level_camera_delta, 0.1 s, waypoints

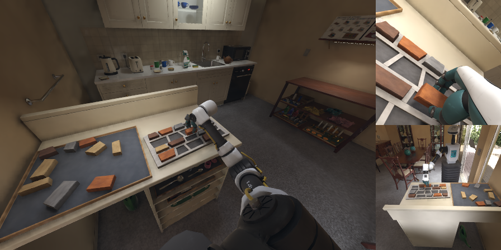R 32 498 599, 0 100 0, -53 0 85, 28, tips 15 26 124, 24 69 125, 6 69 125, -10 43 56, -22 42 51. Base. Head -38 36. Camera 1463, 1 61 79, 100 -2 0

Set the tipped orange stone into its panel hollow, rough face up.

R503529501500499500485t503533487i497481494m499483493r500500500l501499500 B500500500 E501500
